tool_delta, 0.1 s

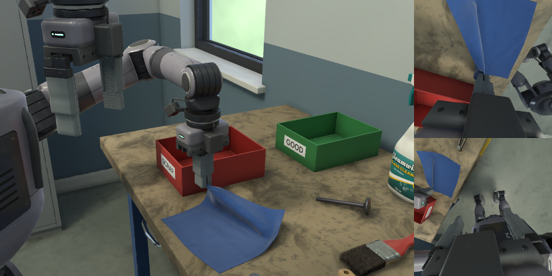R -151 180 511, 0 100 0, -32 0 -95, 94. L -9 408 738, 0 100 0, -82 0 -58, 3. Camera 485, 0 39 92, 100 0 0

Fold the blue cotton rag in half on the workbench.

R500500500 L501538506500500500497
